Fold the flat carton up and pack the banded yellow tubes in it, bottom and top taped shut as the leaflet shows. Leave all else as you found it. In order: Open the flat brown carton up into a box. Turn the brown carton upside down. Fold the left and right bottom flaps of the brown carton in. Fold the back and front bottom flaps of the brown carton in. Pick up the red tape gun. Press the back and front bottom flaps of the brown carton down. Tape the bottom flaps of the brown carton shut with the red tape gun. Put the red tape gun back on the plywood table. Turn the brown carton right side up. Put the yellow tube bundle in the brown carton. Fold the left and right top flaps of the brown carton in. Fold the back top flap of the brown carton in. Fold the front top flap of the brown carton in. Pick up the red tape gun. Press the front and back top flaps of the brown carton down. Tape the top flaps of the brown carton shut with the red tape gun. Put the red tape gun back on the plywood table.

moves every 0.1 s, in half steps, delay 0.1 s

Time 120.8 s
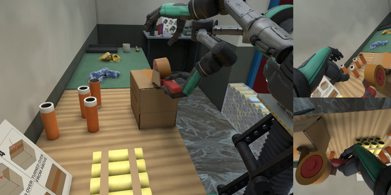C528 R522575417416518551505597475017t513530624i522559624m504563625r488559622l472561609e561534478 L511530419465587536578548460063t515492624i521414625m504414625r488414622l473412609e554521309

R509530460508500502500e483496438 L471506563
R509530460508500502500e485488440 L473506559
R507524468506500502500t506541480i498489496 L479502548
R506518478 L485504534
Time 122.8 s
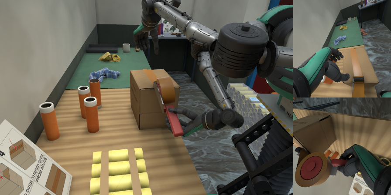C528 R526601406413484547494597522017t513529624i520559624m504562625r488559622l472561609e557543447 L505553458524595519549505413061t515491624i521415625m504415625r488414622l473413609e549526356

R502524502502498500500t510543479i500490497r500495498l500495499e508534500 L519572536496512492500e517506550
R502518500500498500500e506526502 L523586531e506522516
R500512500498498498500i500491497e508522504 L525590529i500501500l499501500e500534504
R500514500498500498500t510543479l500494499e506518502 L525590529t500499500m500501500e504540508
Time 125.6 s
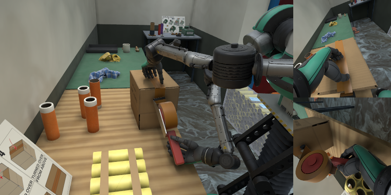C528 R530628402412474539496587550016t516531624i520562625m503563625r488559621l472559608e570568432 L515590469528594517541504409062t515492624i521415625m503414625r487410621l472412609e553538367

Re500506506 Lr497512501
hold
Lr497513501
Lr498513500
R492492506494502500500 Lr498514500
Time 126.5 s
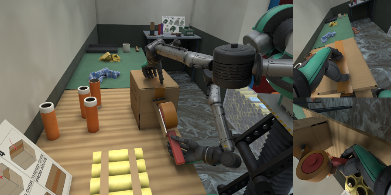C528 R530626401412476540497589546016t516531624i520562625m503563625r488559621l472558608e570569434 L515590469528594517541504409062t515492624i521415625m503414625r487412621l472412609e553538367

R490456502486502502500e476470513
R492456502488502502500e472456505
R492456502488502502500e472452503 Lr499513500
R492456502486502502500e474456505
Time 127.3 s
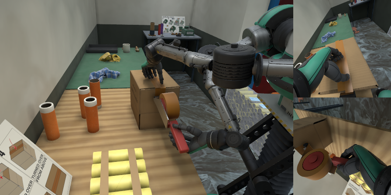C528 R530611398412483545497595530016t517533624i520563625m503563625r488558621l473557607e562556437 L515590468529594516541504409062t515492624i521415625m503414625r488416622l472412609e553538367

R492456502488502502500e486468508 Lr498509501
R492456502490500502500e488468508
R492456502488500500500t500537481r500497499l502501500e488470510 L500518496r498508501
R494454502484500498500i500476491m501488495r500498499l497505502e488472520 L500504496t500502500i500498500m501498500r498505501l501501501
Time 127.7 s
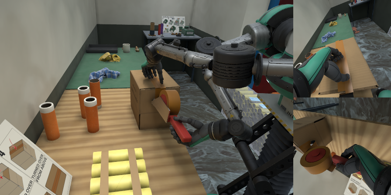C528 R529603397413486547496598522014t524536623i520566626m503562624r488555620l476557607e559550439 L515590469528594516541504409062t515492624i521415625m503414625r488417622l472412609e553538367

R498452502480500496500i501473490m501490495l497505502e493488530 L500484498t500501500i500499500m501500500l500499500
R496448504478500496500t490532482i501471489r500501500e493488542 L498460502t500504500i500496500m500496500r498499500l500497499
R496446508476500495500t488531483r500500501l499500500 L498440508t500501500i500499500m500499500r500497499l500499500
R498450508476500495500t487532482i498472489l500499500 L498436500500494502500t500504500i500496500m500496500r500490499l500495498
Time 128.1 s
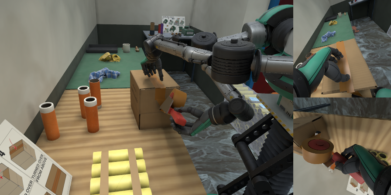C528 R528594398413497549499600505012t528538622i522568626m504560624r488554620l473562609e557546447 L514585469530594514541501409067t515494624i521412625m504412625r486419623l472412610e553536368

R498458506480500496500 L496436486504486508500i500498500r501492499l500497499
R498470504486500498500t485532482r500503501 L493440468506478514500r502493500l500497499e474450421
R496474502490500498500t484532482i499471489r499504501l500499500 L493442456510472518500e476438411
R496476502492500498500 L493444452510470522500
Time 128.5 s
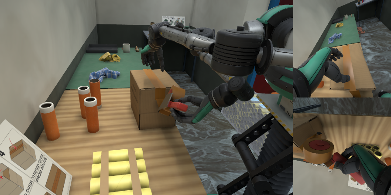C528 R528586399413507548502599489011t527538622i520568626m503560624r488555621l473561609e557542455 L512572466521596520551507414072t515497624i521410625m504409625r487409622l472408608e550528360

R496478502494502498500t485532482m501491496r500500499 L495448454510470522500
R498482502496500498500i501470488r501498499l500499500 L499460468508478516500
Rr501496499 L502480486
R500498502504500500500
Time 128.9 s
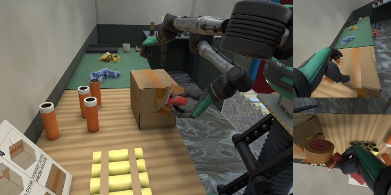C528 R527583400413511548503599484011t526538622i517568626m503560624r488556621l472559609e557540459 L511562458504595530564521426073t515497624i521410625m504409625r488409622l472407608e549514345

hold
Ri503469488r499503501l500499500
R502498500504500500500
R502496500 L500494494502496502500
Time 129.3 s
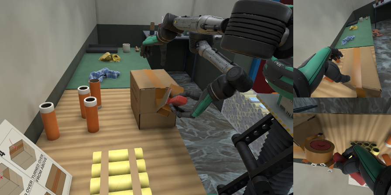C528 R527583400413510548503599485012t526538622i521568626m503561624r488555621l472559609e557540459 L510562458504595530564520426073t515497624i521410625m504409625r488409622l472407608e549514344

R500488502500500500500i498473490m501490496r500498499l500501500 L498474480504484510500
R498482502494500498500t488536480i496477491m501490496r501493497 L495456464508474518500
R496478502492500498500 L497446456510470522500
R496476502492500498500 L497446454510470522500
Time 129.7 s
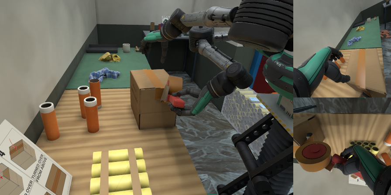C528 R526581400413513548504598482015t521535623i522566626m504562625r487558621l472559609e557540460 L509556453492594534571529435073t515497624i521410625m504409625r488409622l472407608e550508340

R496476504492502498500i499474490l500499500 L495446456510468522500
R496476504492500496500e500478516 L493448454510470522500e511480466
R494472504490500496500e500466518 L491452442508476518500e515480456
R492466504488500496500e503468524 L486456426506482512500e519484440
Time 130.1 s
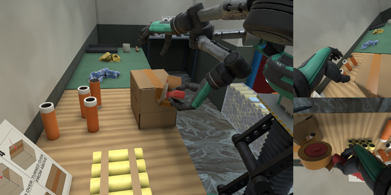C528 R525576401413518547506596474014t522535623i522567626m504562624r487557621l472558609e557538463 L507545444470588537577545454073t515497624i521410625m504409625r488409622l472407608e552503331

R490460502486500496500e505480528 L484464406e524490421
R488454504484500496500e507486530 L480468394e534492407
R488450504482500496500e507488532 L480474390498498496500
R488448510482500494500e509488534 L482482390496494492500
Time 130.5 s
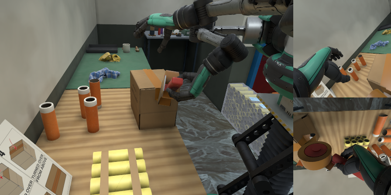C528 R523568402414526544509592462014t522535623i522567626m504562624r487557621l472558609e558533469 L503537424465586537578549460073t515497624i521410625m504409625r488409622l472407608e557501316

R488446516482500494500e511488538 L486494394494486482500
R489442524480502494500e515486546 L488506396493480474500
R489442526480502494500 L488516396491478468500
R489440526480500494500 L486516396491476468500
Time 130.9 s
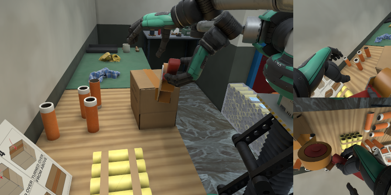C528 R520558405415536539512585448014t522535623i522567626m504562624r487557621l472558609e561531477 L500537402473591530587536468073t515497624i521410625m504409625r488409622l472407608e565500301

R489442526482500494500 L486518394491476468500
R489442528480500496500 L488518394491476470500t500501500i500498500m500499500r500499500l500499500
R487444532478500494500m501491497r501494497l500501500 L492524398489474472500e523506473
R489448538474500495500 L498532406487472476500t500503500i500497500m500497500r500497500l500497499e520502482
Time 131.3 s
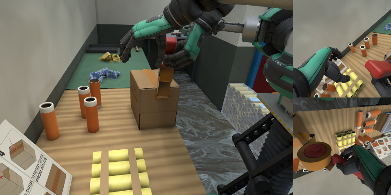C528 R518546411417545532515575435014t521535623i522567626m504562624r487557621l472558609e565529486 L497542379490597522597514482074t515498624i521409625m504409625r488408622l472407608e571502292

R487452550472502493500 L506542416484468484500i500497500m500497500r500497500
R487456558470502493500 L512552422482466490500t500503500m500497500r500497500l500497499
R487458560468500493500 L514556424482464492500t500504500i500496500m500496500r500496500l500497498
R487462558468500493500 L514554426482466492500i500497500
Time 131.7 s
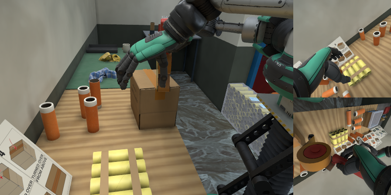C528 R515537421419555522518558420015t521535623i523566626m505562625r488558621l472559609e572530496 L499551361497599510600503504081t515501624i521405625m504406625r488405622l472404607e575504288

R489470546474500493500 L511544438484472494500t500503500i500497500m500497500r500497499l500497498
R493478532482500494500 L507532456488480496500m500498500e504500496
R496488516 L504516478494490498500r500499500
hold
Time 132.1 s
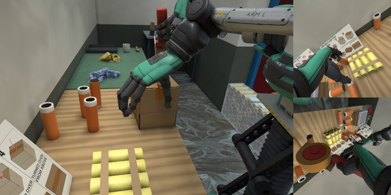C528 R513532429422562511521541411015t521534624i523566626m505562625r488558621l472559609e580533504 L501560349500600500598500522088t514505624i521402625m504402625r488401621l473405607e576506285

hold
hold
R502496498500500500500
hold
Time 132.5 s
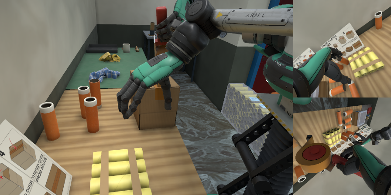C528 R513532429422562511521541411015t520534624i523566626m505562625r487558621l472559609e580533505 L501560349500600500598500522088t514505624i521402625m504402625r488401622l473405607e576505286

R502498500 B500498501
B500493502
B501485505
B501478507
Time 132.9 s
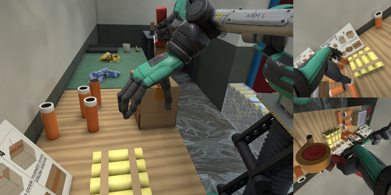C528 R513532430422562510521541411015t520534624i523566626m505562625r487558621l472559609e580533506 L501560350500600500597500522088t514505624i521402625m504402625r488401622l473405607e577505287

R502498510m500492498l501499500 B502470510
B502463511
L502498504 B503457514
B503452516
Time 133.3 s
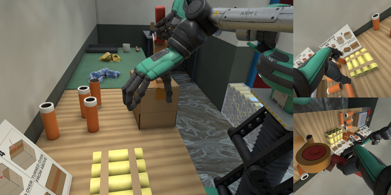C528 R512532440422562508523541412015t520534624i523566626m505562625r487559621l473558609e577533516 L502560360500600500597500525088t514505624i521402625m504402625r488401622l473405607e580505297

B504447517
B504443518
B504440519
B504438520
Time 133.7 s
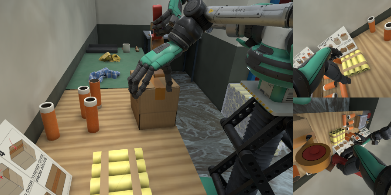C528 R510532456421562504528541413015t520534624i523566626m505563625r487559621l473558609e572533535 L504560376500600500595500530088t514505624i521402625m504402625r488401622l473405607e584505316

B504437521
Rm500491496l500501500 B504436521
B504437520
B504439520
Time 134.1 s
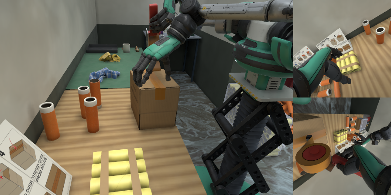C528 R507532476421562499533541415015t520534624i523566626m504562625r487559621l473559609e563533558 L506560395500600500593500536088t514505624i521402625m504402625r488401622l473405607e589505340

B504441519
B504444518
B504449516
B503455515
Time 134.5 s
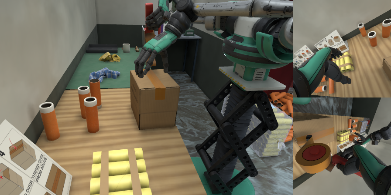C528 R502532494421562495538541417015t520534624i523566626m504562625r487559621l473559609e554533579 L506560413500600500591500541088t514505624i521402625m504402625r488401622l473405607e592505362

B502461513
B502467510
B502474508
B501481506
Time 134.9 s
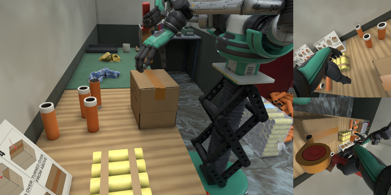C528 R499532505422562492540541418015t520534624i523566626m504562625r487559621l473559609e548533592 L505560424500600500590500544088t514505624i521402625m504402625r488401622l473405607e594505378

B500489504
hold
hold
hold
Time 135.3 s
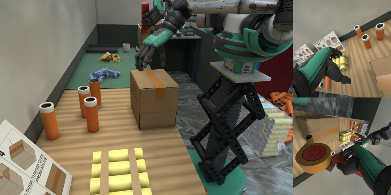C528 R498532508422562491541541419015t520534624i523566626m504562625r487559621l473559609e545533597 L505560427500600500589500545088t514505624i521402625m504402625r488401622l473405607e594505383

hold
hold
hold
hold
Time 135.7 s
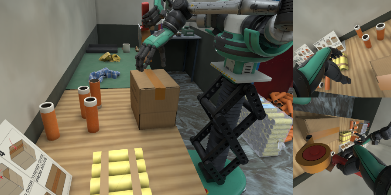C528 R498532507422562491541541419015t520534624i523566626m504562625r487559621l473559609e545533597 L505560426500600500589500545088t514505624i521402625m504402625r488401622l473405607e594505383

hold
Ri497474489r502493497l500499500
hold
hold
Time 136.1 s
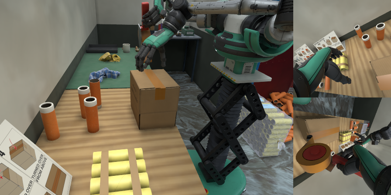C528 R498532507422562491541541419015t519534623i520566626m504562625r488558621l473559609e545533597 L505560426500600500589500545088t514505624i521402625m504402625r488401622l473405607e594505383

R500496504498508496500i501473488r500496498
R498494506496518490500
R494492508494532482500
R490492512489544476500
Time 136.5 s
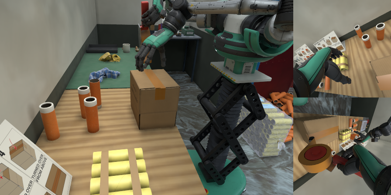C528 R498532508424565496536537414015t518534623i518565625m504563625r488559620l473558609e545533596 L505560426500600500589500545088t514505624i521402625m504402625r488401622l473405607e594505383

R488492514487550474500
R488492514487552474500
R488490516487552474500
R488490516487552472500
